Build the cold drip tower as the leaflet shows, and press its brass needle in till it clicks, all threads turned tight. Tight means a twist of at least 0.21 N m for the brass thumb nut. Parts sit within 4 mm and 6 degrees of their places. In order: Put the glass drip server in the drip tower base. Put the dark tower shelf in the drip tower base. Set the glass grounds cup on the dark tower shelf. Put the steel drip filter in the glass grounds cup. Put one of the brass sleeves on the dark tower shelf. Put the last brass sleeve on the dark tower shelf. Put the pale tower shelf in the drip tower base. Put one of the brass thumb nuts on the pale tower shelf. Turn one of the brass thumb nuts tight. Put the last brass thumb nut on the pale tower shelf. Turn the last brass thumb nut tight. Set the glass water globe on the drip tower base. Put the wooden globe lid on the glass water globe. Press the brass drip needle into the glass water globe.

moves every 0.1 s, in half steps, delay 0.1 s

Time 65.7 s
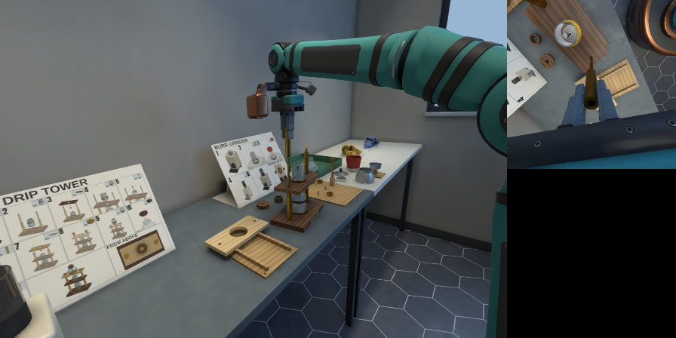C516 R526529437500600500548500412016

R500562497
R502576496
R501584499
R501588499
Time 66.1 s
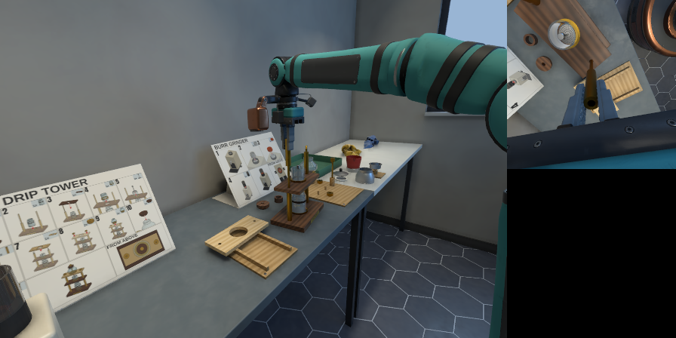C516 R526539437500600500548500412016

R500584497
R502578496
R502564496
R500548497
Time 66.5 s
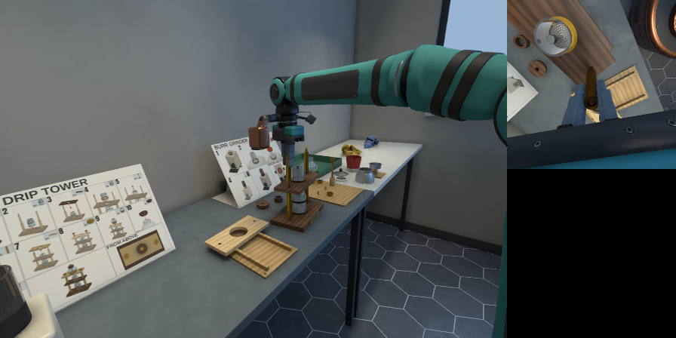C516 R526554437500600500548500412016

R502528496
R500512497
hold
hold
